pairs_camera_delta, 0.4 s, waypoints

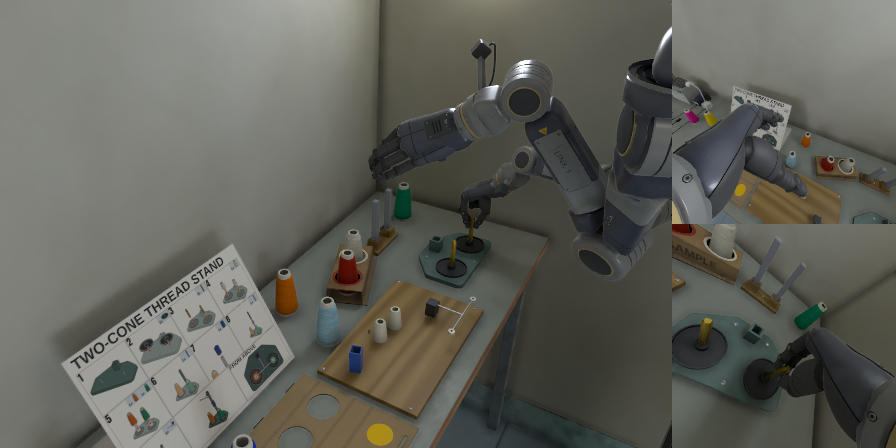R 359 -3 1494, 0 83 55, -82 -31 48, 1, tips 14 37 124, 23 54 126, 5 53 126, -10 43 56, -22 42 51. L 122 -111 959, -13 37 92, 98 -8 17, 96, tips 15 12 123, 21 -106 124, 4 -106 125, -13 -107 122, -28 -104 102. Base. Camera 865, -2 -85 -53

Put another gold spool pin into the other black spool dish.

R: position x=+0 y=+1 z=+1 rotation rx=+0.8 ry=+25.5 rz=+15.7 grip=-1 thumb thumb_x=+2 thumb_y=+21 thumb_z=-8 index index_x=-2 index_y=-11 index_z=-5 middle middle_x=+1 middle_y=-10 middle_z=-5 ring ring_x=+0 ring_y=+0 ring_z=+0 little little_x=+0 little_y=+0 little_z=+0 | L: position x=+0 y=+0 z=+1 rotation rx=+0.0 ry=+0.0 rz=+0.0 | base forward=+0 left=+0 turn_left=+0.0
